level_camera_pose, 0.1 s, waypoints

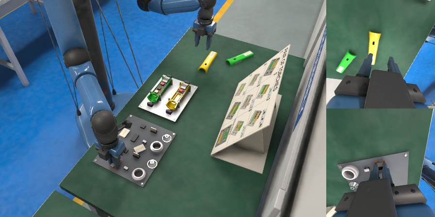R -195 913 545, 0 100 0, -87 0 49, 13. L 168 839 1122, 0 100 0, -88 0 48, 46. Base. Camera 940, -2 75 66, 100 2 0
R451728386500600500413500549013 L542710531500600500412500548046 B500500500

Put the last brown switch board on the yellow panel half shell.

R452719387500600499413500549009 B501500500
